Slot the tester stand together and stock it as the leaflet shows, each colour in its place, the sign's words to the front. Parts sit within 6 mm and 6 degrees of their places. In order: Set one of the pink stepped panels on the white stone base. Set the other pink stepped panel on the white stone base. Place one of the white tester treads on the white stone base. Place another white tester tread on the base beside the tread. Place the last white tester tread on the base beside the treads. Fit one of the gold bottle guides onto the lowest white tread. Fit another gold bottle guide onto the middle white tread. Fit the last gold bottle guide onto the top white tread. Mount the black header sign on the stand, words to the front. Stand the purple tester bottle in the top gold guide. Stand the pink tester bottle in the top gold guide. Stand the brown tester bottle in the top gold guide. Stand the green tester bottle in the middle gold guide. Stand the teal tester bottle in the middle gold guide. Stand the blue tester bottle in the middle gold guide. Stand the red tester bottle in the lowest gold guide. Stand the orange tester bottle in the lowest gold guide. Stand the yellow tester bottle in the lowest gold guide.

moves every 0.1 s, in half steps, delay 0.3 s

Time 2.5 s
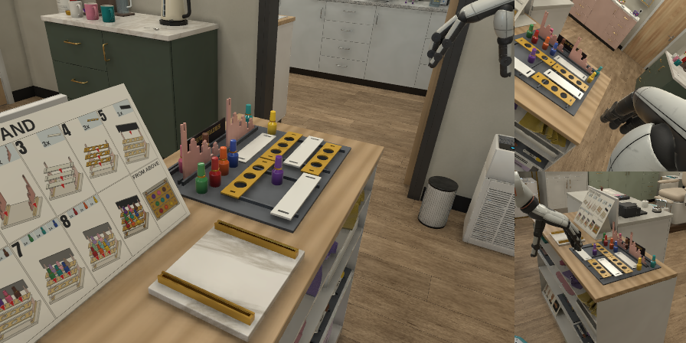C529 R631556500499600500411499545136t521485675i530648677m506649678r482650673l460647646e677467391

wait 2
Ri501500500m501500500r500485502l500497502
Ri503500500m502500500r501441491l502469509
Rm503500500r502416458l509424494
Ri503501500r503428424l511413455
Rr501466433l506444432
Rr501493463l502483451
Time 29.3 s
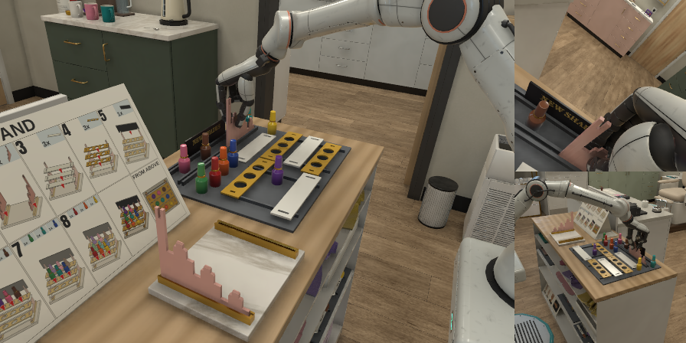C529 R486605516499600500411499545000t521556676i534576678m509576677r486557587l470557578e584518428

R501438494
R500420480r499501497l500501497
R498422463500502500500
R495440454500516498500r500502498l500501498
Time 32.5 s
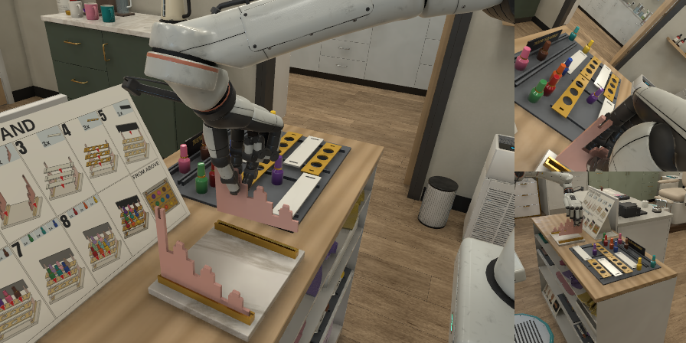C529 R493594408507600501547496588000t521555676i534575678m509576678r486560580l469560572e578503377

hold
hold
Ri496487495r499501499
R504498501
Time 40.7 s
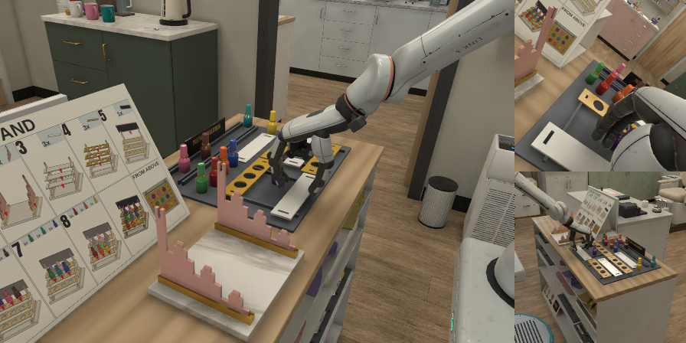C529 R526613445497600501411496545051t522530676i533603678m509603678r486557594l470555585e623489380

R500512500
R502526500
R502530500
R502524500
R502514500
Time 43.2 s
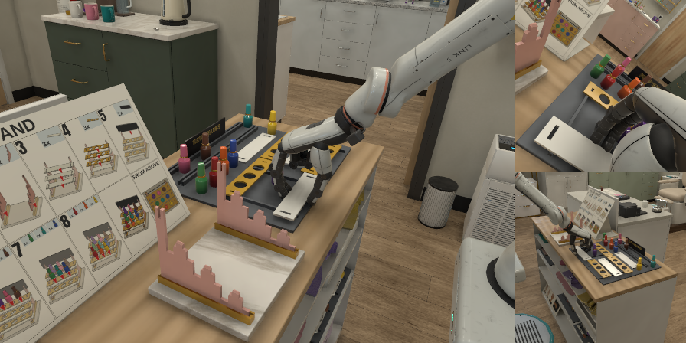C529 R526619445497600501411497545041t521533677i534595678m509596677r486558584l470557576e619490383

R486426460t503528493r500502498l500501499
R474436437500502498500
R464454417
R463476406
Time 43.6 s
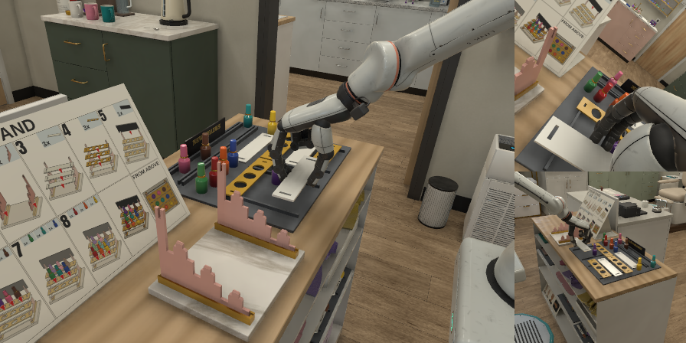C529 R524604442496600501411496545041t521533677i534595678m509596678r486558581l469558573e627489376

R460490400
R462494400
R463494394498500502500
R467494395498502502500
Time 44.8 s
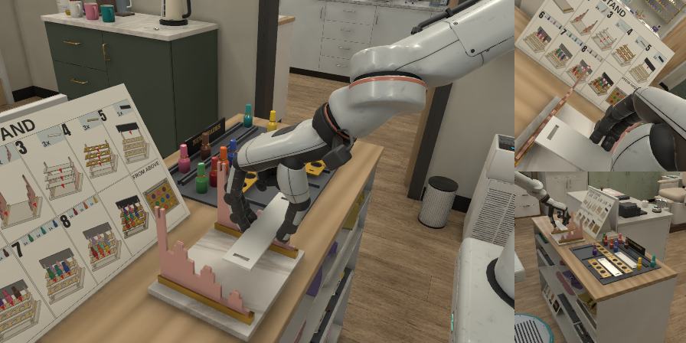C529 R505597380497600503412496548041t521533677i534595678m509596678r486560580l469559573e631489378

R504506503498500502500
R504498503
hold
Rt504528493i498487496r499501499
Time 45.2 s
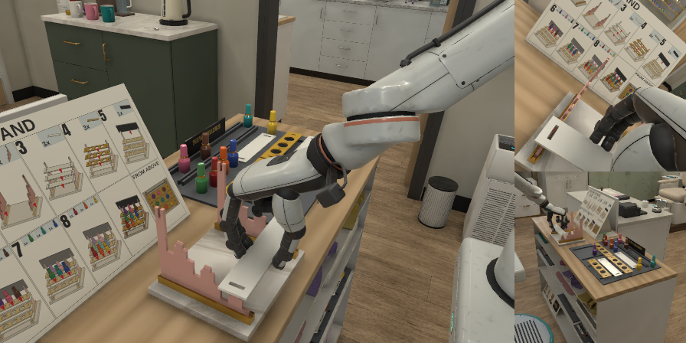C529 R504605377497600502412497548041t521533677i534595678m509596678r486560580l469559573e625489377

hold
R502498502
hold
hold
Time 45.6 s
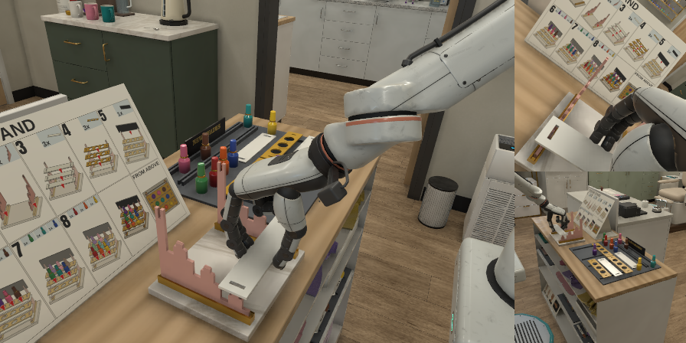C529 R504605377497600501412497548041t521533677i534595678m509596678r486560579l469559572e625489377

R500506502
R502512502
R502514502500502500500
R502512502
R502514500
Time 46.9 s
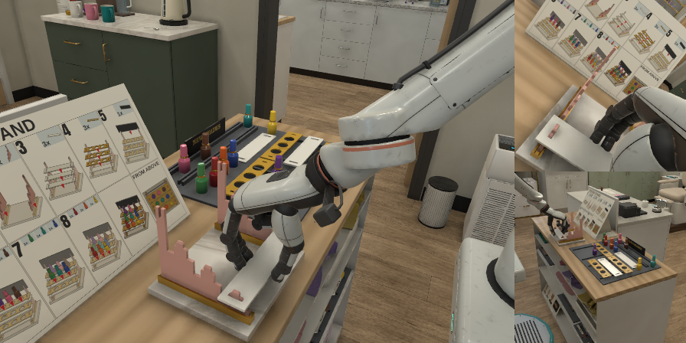C529 R504613377497600501413497548041t522533677i534595678m509596678r485561579l469559572e620489377

hold
Rt502521495i499490497m500492497
Rt501507499i500496499m500497499
Rt500499500i500501500m500501500
Rt500499500i500501500m500501500
Rt500498500i500502500m500502500
Rt500498500i500502500m500502500
Ri500503500m500503500
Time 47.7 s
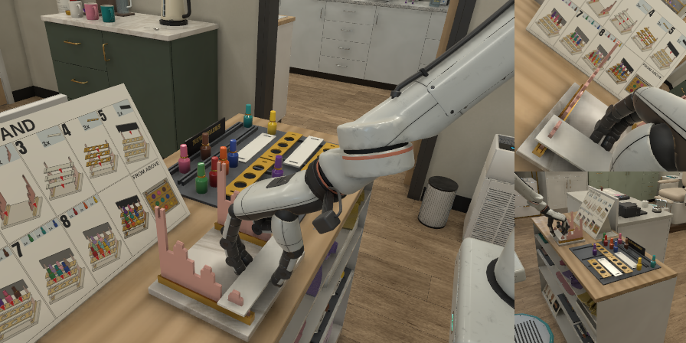C529 R504614377497600501412497548044t522532677i534597678m509597678r485561579l469559572e619489376

Ri500502500m500502500
R502492500t499505499i500499500m500499500r501497515l501496512
R502466502t500507499m500497500r501497514
R501436506t500504500i500499500m500498500r500498512l501497510
R506418520t500506499i500498500m500498499r500500503
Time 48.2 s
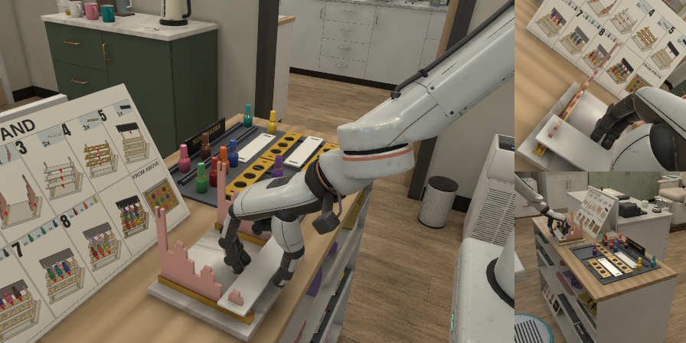C529 R504615377497600501413497548049t522530677i534600678m509600678r485560579l469559573e619489376

R511418535t501512498i499494499m500494498r500500497l501501497
R518432561t499500500i500499500m500500501r500500501l501500500
R523454585t500496501m500502501r500500501
R528480600i500503501
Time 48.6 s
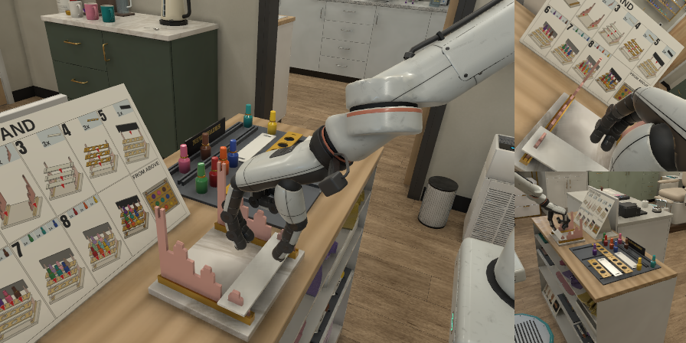C529 R505601380496600501413496548040t522536676i534598678m509597677r486557593l469555584e627489378

R529498606500500498500l500500501
R530506609
R530506609502498500500
R530508609
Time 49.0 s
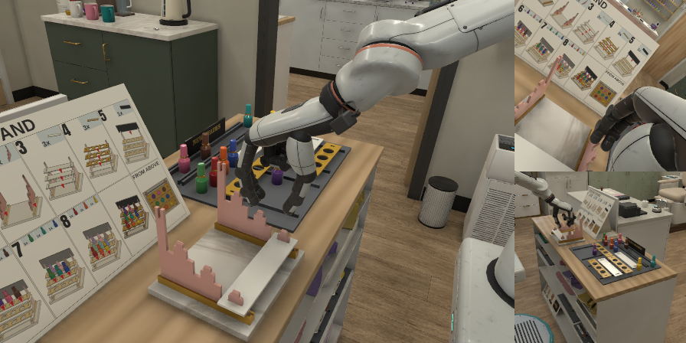C529 R510593398497600500412497548041t522535677i534597678m509598678r486557594l470555584e637490376

R528508608
R528508608
R530508609
R530508609
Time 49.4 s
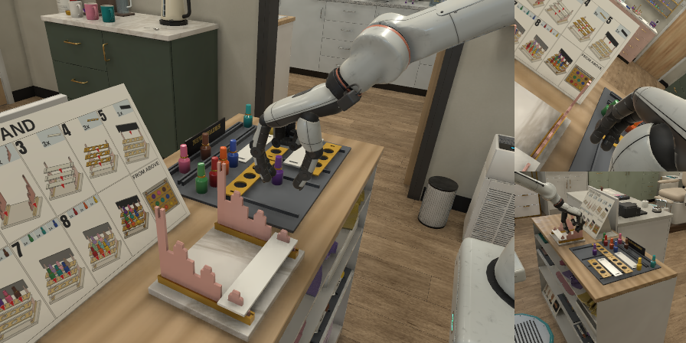C529 R515594422496600500412497547042t522535677i533598678m509598678r486557594l470555585e636490373

R528508608
R528510608502498498500
R529510606
R529508606
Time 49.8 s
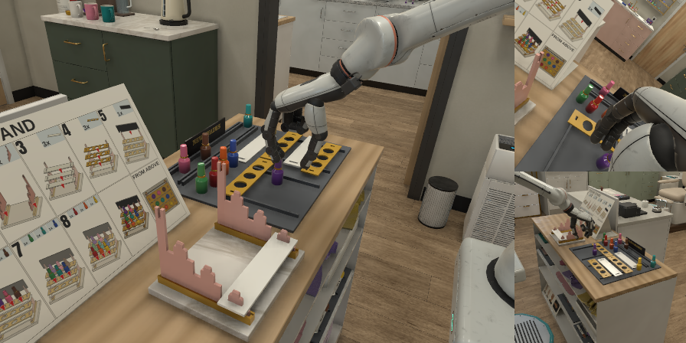C529 R521596446496600501412497547042t522535677i533598678m509598678r486557594l470555585e629489375

R529508604
R529508604
R531508607502500500500
R529508604
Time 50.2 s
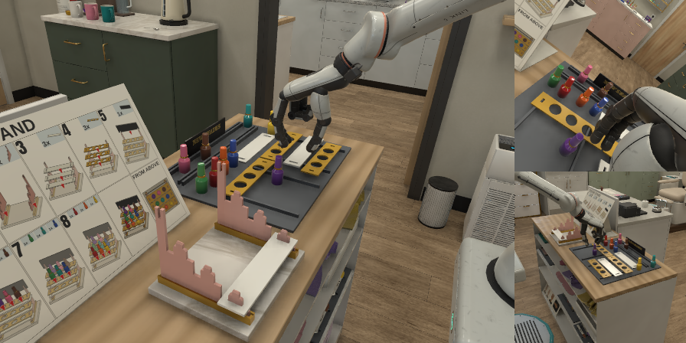C529 R527598470497600501411497546042t522535677i533598678m509598678r486557594l470555585e620490385

R528512602
R525528587504500501500
R520546570
R512558539502500500500
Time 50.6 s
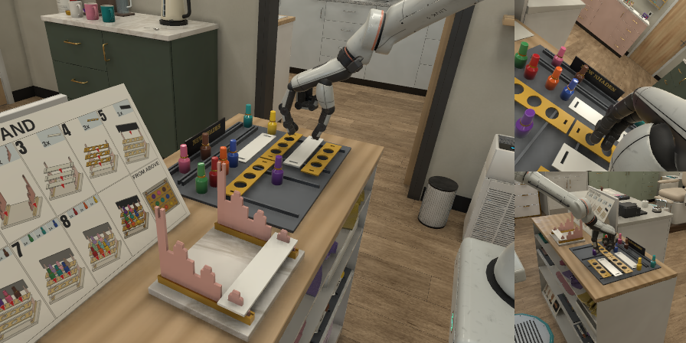C529 R533600493497600501411497546042t522535677i533598678m509598678r486557594l470555585e613493399

R505556515
R502534502
hold
hold
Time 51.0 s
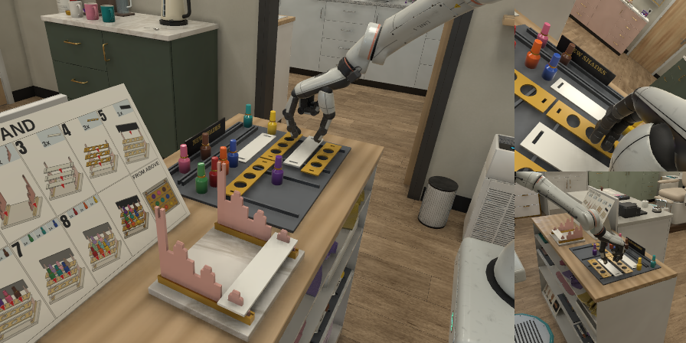C529 R537610507497600501411497545042t522535677i533598678m509598678r486557594l470555585e609498413

hold
hold
hold
R501498496
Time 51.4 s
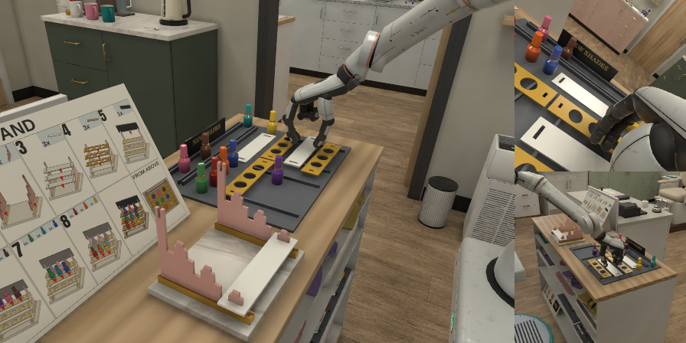C529 R537613507497600502411496545042t522535677i533598678m509598678r486557594l470555585e609499415

R501498494
hold
hold
hold
R500512498
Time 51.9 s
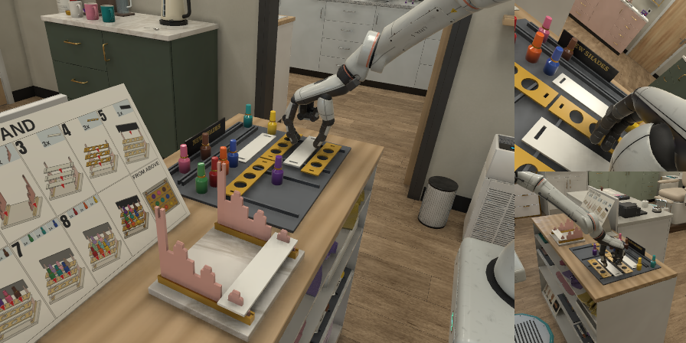C529 R537613507497600502411496545042t522535677i533598678m509598678r486557594l470555585e609499414

R500524498
R502528498500498502500
R502522500
R502514498
Rt500502500
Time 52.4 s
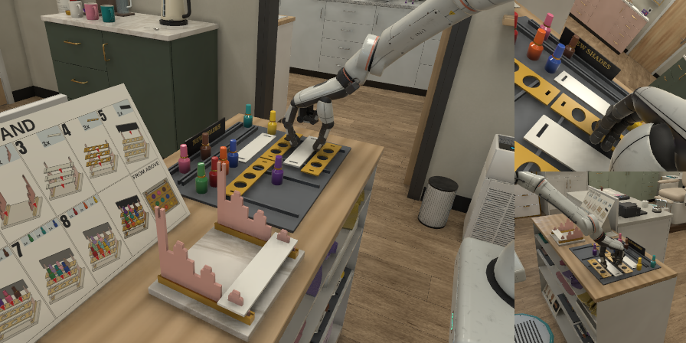C529 R537616506497600502411496546041t522535677i533598678m509598678r486557594l470555585e608500416

Rt500505499i500497499m500498499
Rt501514497i499492498m500493498r500500497l500501497
Rt502523494i499488497m499489496r500500496l501500496
R500504498t502527493i499487497m499488496r500500496l501501496
Ri499487497r500500496l501501496
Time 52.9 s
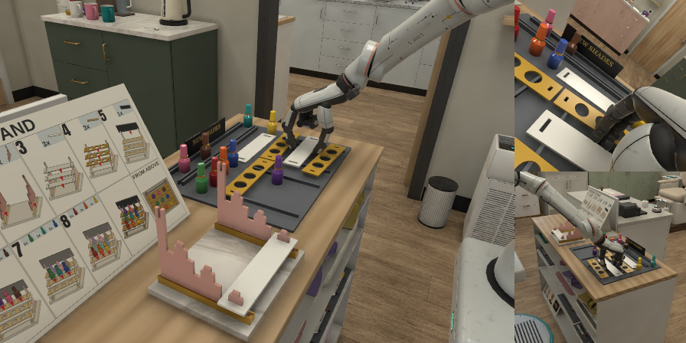C529 R537618507496600502411496545044t521534677i534599678m509599678r486557594l470555585e608500417

Rt502525494r500500496l501501496
Rr500500496
Rr500501496l500501497
Rr500501496l500501497
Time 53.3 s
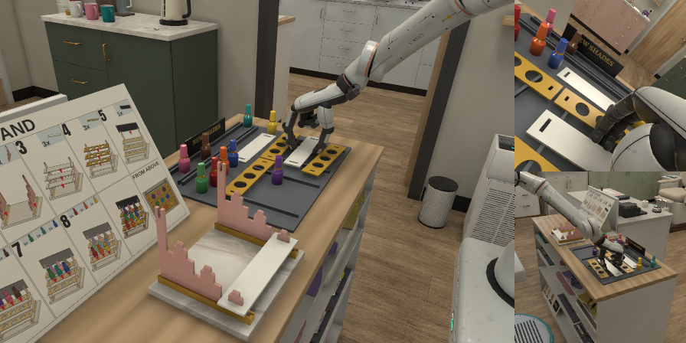C529 R537619507496600501411496545041t521535676i534598678m509598677r486557589l470556580e608500417

R500498498
R499472496r499501496l500501497
R498442491
R496422472
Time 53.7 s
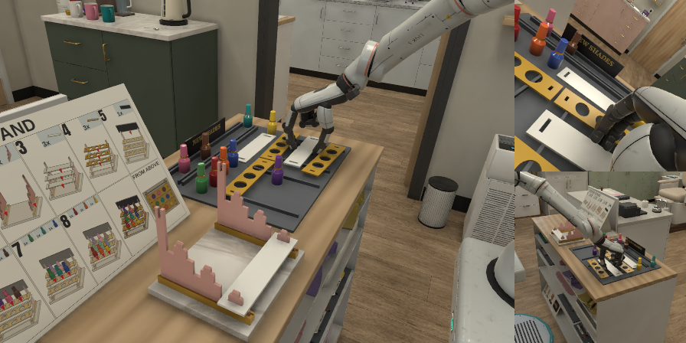C529 R537619507496600501411496545041t521535676i534598678m509598677r486558584l470558576e608500417

R492424451r500502499l500501499
R487440426
R484460409500502498500
R485470399
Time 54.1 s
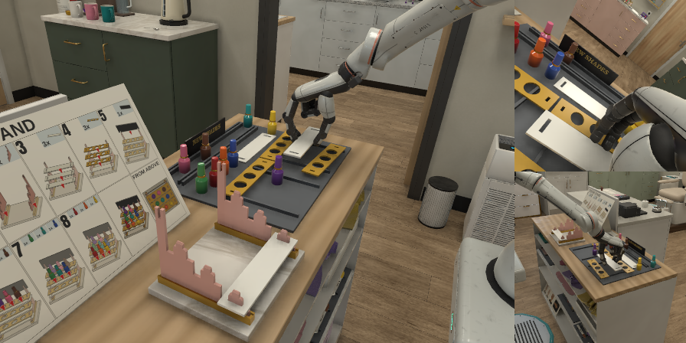C529 R537609504496600502411495545041t521535676i534598678m509598677r486559580l469559573e610497411

R483472396
R483474396498500500500
R483474398
R484474401
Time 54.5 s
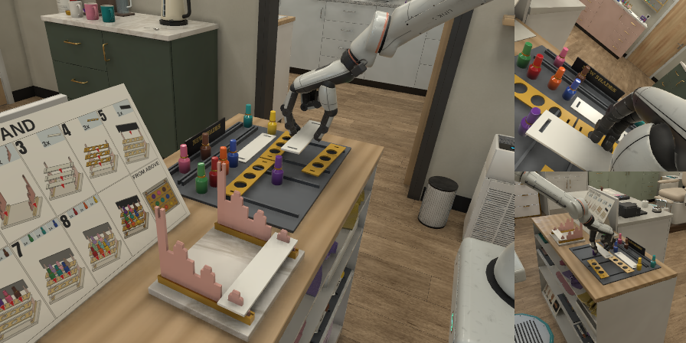C529 R533599486496600503411495546041t521535676i534598678m509598677r486560580l469559572e616491394

R483474398
R479476397496500499500
R476480401
R470482402498500500500
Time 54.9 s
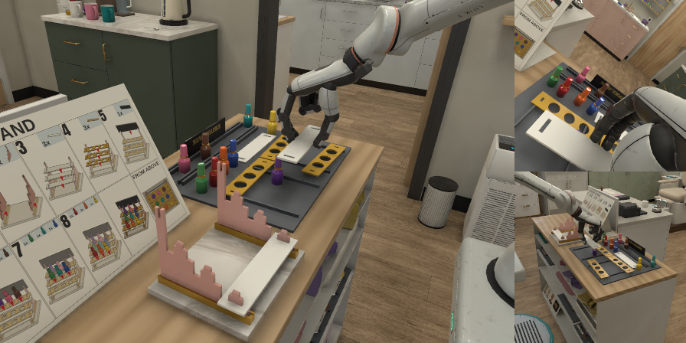C529 R530593463496600503411495546041t521535676i534598678m509598677r486560580l469559572e625489379

R465484403498500500500
R461486402
R459488403
R454492407
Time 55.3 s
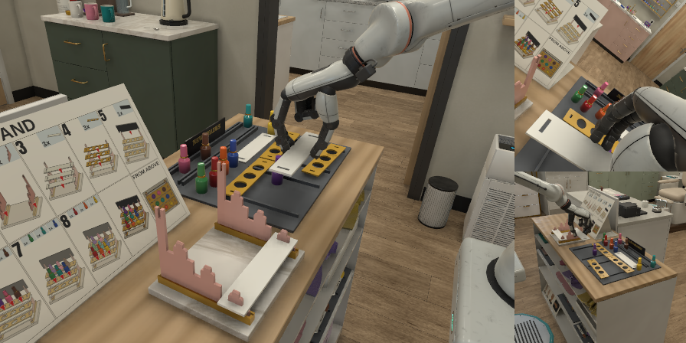C529 R524589441496600503412495547041t521535676i534598678m509598677r486560580l469559572e635490370

R452494408
R448496409498502502500
R445500411
R443502410
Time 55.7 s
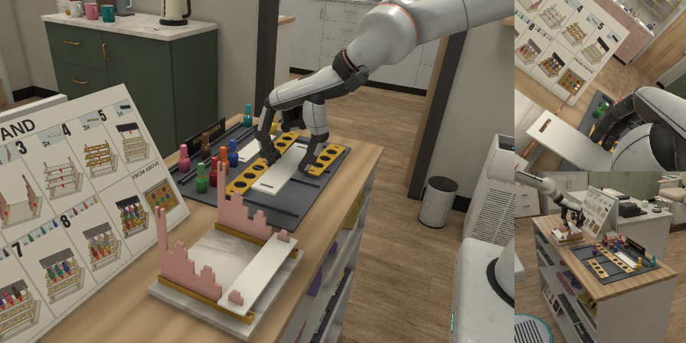C529 R515586420497600502412496547041t521535676i534598678m509598677r486560580l469559572e640490372

R447504413
R453522423
R463542441
R479554465
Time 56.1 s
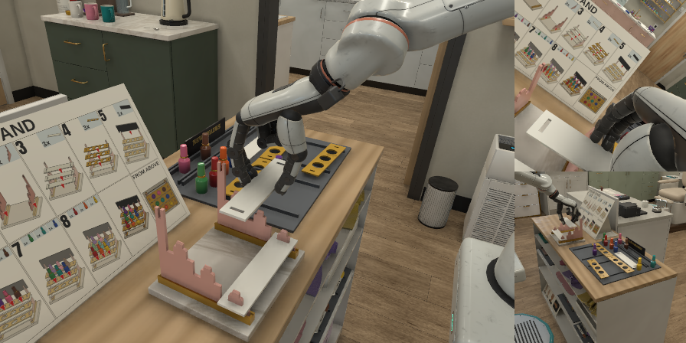C529 R504586400497600502412496548041t521535676i534598678m509598677r486560580l469559572e634490376

R493552486
R500534498496500501500
R504510503
hold
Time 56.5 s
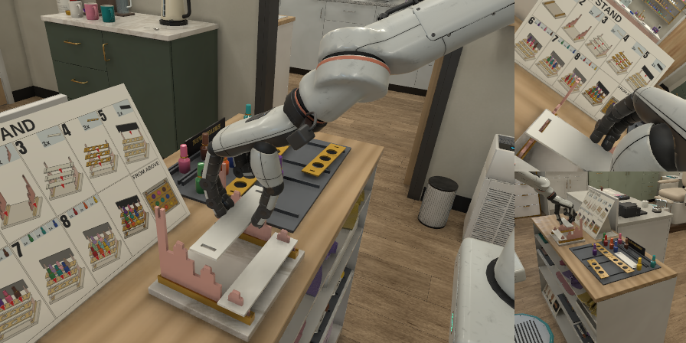C529 R495594386497600502412496548041t521535676i534598678m509598677r486560580l469559572e623489377

hold
hold
hold
R501498504
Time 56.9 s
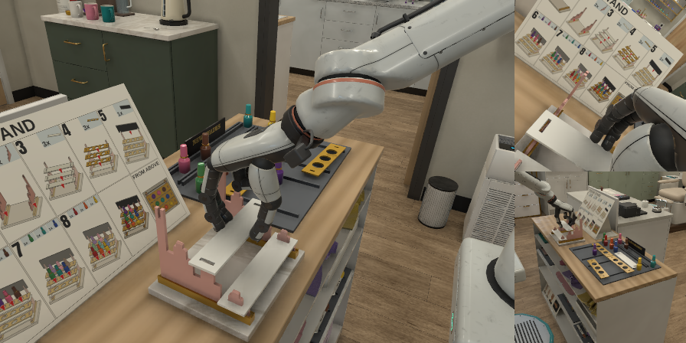C529 R495599385497600500412497548041t521535676i534598678m509598677r486560580l469559572e621489377

hold
R503498505
hold
R502498500
hold
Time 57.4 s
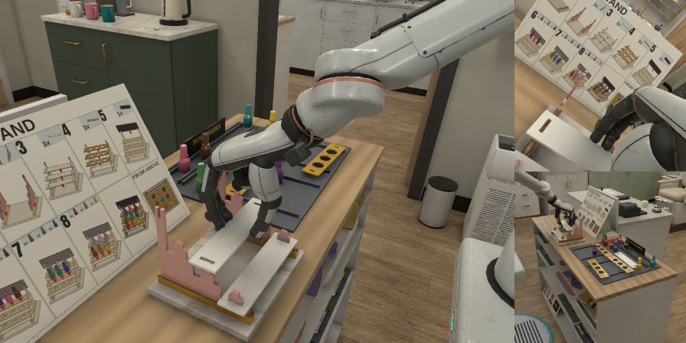C529 R495599386497600500412497548041t521535676i534598678m509598677r486560580l469559572e621489377

hold
R502500500500500502500
R502502498
R502504498
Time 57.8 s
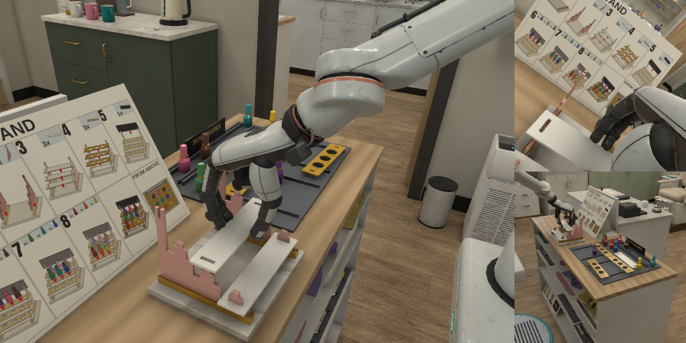C529 R495599386497600500412497548041t521535676i534598678m509598677r486560580l469559572e621489377

R502506500
R502510502
R504512503
R504514501
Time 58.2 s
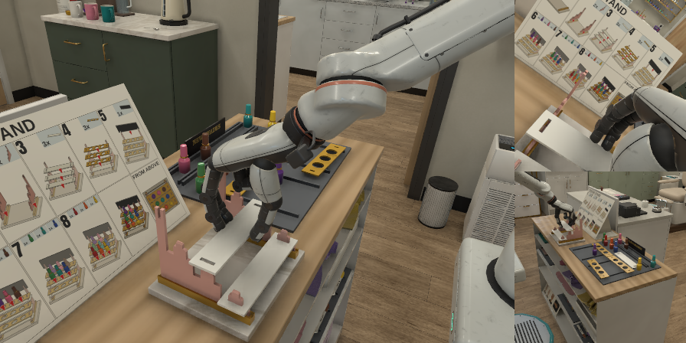C529 R495599386496600500412496548041t521535676i534598678m509598677r486560580l469559572e621489377

R502514500500502502500
R500516500
R502516502500500500500
R502518502
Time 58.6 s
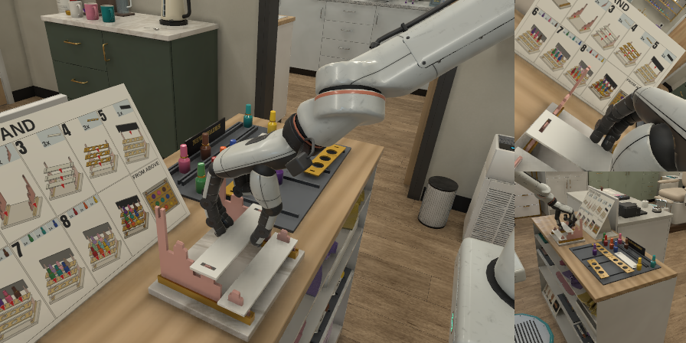C529 R495602386496600500412496548041t521535676i534598678m509598677r486560580l469559572e619489377

R502518500
hold
hold
hold
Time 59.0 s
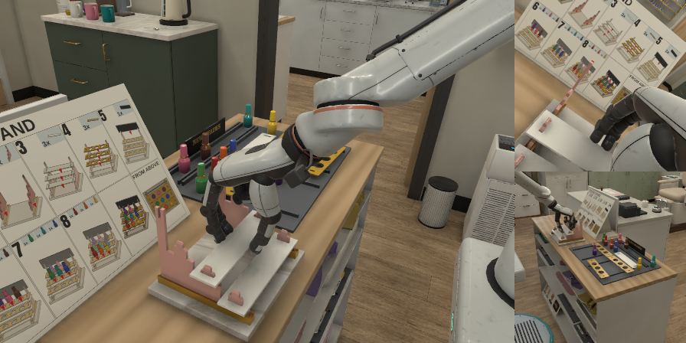C529 R495606386496600500412496548041t521535676i534598678m509598677r486560580l469559572e617490377

Rt502521495i498489498m500491498r499501499
Rt501508498i499496499m500497499r500501500
Rt500499500i500501500m500501500r500499500
Rt500499500r500499500
Rt500498500i500502500m500502500
hold
Ri500501500
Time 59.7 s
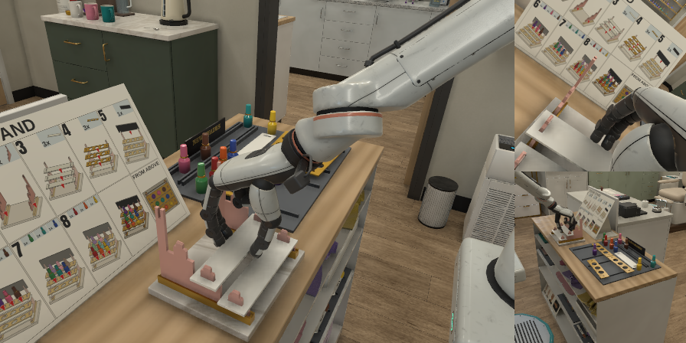C529 R495607386496600500412496548045t521533676i534599678m509600678r486560580l469559572e616490377

R502484502
R502468502t500499500r500499502l501498503
R502462500r500499506l501498505
R502466500r500499505l500498504
R502478502r500499509l501498507
hold
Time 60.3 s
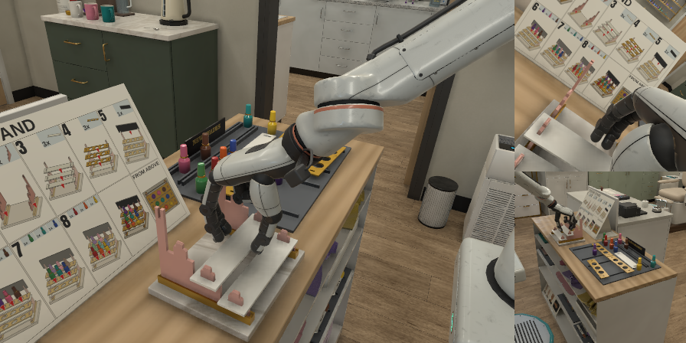C529 R495604386495600500413496548047t521532676i534601678m509601678r486559580l469559573e618489377

Rr500499507l501499506
hold
Ri500501500
Rt500496501i499506501m500496498
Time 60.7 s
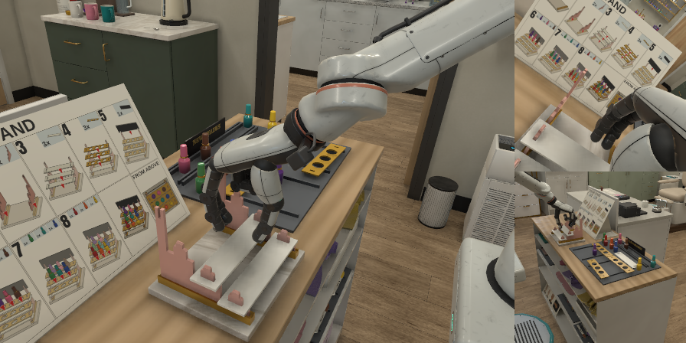C529 R495600386495600500412496548048t521532676i534601678m509601678r486558590l470556581e621489377

Rt500483503i497521503m498477483
Rt500466502i495534502m498466460
Rt500462499i490538498m500467438r500500501l500500501
Rt501471496i492524496m501486450
